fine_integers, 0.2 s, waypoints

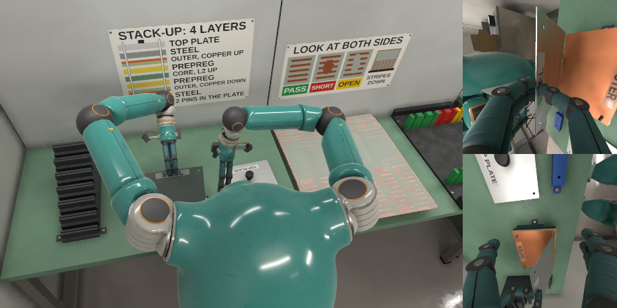R 342 50 185, -1 18 -98, -100 -8 -1, 126, tips 0 -75 146, 12 74 147, -12 74 147. L 350 203 196, -81 -5 -59, 58 5 -81, 0, tips 0 6 144, 12 -7 146, -12 -7 147. Base. Camera -394 135 1115, 65 -11 -75, -13 -99 3
34212,4985,18527,-22140,20336,1968,12610,0,-7490,14558,1151,7366,14673,-1152,7366,14673,34968,20318,19650,-15971,-17242,8720,0,0,552,14376,1152,-739,14648,-1151,-668,14651,0,0,0

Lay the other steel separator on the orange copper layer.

34177,4973,18510,-22140,20334,1967,12610,0,-7487,14560,1152,7360,14675,-1151,7360,14675,34914,20597,18355,-15991,-17286,8673,0,0,-1459,13260,1152,1361,13448,-1151,1356,13536,20,23,-1
